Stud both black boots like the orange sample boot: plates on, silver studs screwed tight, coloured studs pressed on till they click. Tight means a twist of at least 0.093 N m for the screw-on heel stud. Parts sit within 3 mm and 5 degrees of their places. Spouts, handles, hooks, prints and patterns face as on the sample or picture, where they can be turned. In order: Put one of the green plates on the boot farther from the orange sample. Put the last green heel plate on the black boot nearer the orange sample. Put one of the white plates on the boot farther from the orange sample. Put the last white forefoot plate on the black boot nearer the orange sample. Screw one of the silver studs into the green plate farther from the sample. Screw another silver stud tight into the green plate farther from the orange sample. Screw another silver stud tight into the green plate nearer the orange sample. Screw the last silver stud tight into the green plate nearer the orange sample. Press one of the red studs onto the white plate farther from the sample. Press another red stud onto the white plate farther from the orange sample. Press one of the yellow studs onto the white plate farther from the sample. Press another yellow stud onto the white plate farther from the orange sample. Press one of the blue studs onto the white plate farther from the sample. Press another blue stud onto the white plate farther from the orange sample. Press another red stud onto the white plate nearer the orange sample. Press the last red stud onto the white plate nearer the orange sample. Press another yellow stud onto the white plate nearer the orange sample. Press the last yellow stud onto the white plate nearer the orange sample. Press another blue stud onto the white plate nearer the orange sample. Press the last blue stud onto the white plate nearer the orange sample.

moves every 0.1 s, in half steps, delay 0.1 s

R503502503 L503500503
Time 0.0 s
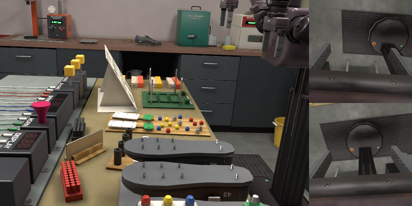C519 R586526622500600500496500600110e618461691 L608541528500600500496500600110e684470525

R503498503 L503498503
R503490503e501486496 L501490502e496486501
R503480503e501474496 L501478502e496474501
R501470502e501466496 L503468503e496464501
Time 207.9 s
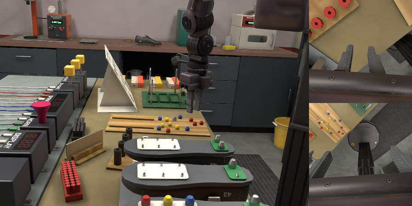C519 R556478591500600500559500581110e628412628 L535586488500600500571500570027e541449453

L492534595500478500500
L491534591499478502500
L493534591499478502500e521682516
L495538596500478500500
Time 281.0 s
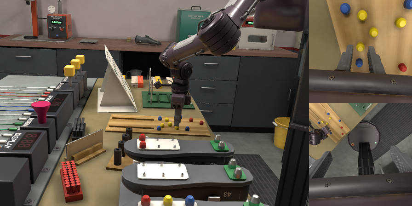C519 R557478591500600500559500581110e628412628 L528616528500600500522500598027e549519460

L504516501
hold
hold
L504500499499500502473
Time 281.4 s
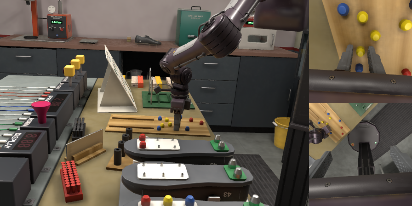C519 R556478591500600500559500581110e628412628 L528620528500600500522500598027e550521461

hold
hold
L502500501
hold
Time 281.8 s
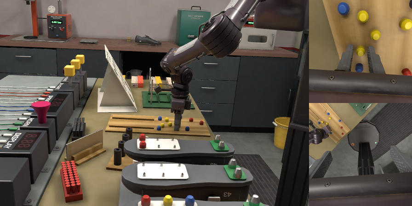C519 R557478591500600500559500581110e628412628 L528620528500600500522500598020e550521461

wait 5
L502500499
hold
hold
hold
L502492492
L500480484
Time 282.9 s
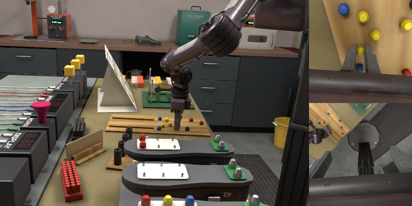C519 R556478591500600500559500581110e628412628 L528619528500600500522500598016e550521460

L496472468
L494468453
L490464435
L485462422
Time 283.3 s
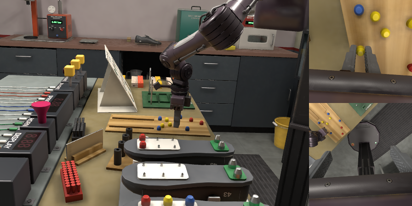C519 R556478591500600500559500581110e628412628 L527614521500600500522500598016e549513455

L484460411
L483460407
L481460406
L481460406
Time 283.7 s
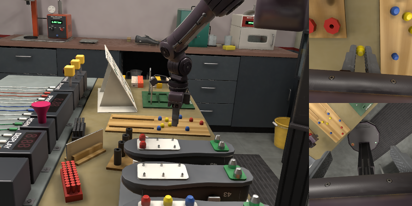C519 R556478591500600500559500581110e628412628 L523605502500600500522500598016e545489446

L482460404
L480462404e486402529
L480464404e501428519
L480464402
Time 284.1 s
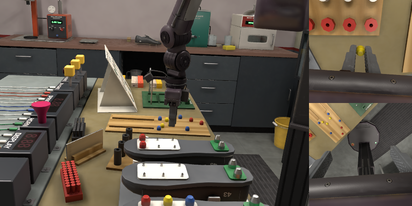C519 R556478591500600500559500581110e628412628 L519596481500600500522500598016e539459452

L483466400
L483468400
L482470402
L482470402
